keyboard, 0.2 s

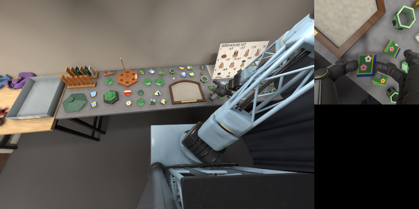R 472 750 485, -10 95 31, 66 -17 73, 37, tips 0 -31 158, 30 100 174, 0 29 161, -30 100 174. Base. Head -2 63. Camera 802, 0 89 45, 100 0 0

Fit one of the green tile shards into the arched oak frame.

> a12 s1 q11 x15
